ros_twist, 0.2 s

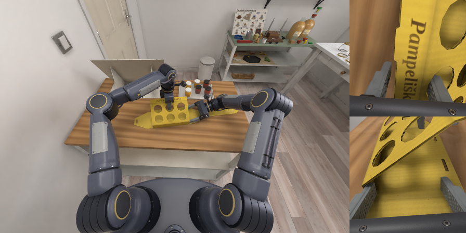R 537 -81 16, -14 91 -40, 99 16 0, 94. L 578 37 66, 3 0 -100, -99 -16 -3, 47. Base. Head 0 52. Camera 48 0 629, 61 0 -79, 0 -100 0

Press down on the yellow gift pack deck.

right_twist: {linear: {x: 0.000, y: 0.000, z: 0.000}, angular: {x: 0.00, y: 0.00, z: 0.00}}
right_gripper: {position: 0.093}
left_twist: {linear: {x: -0.113, y: -0.022, z: 0.144}, angular: {x: 0.02, y: -0.35, z: -0.03}}
left_gripper: {position: 0.045}
cmd_vel: {linear: {x: 0.000, y: 0.000}, angular: {z: 0.00}}
head: {pan: 0.00, tilt: 0.00}
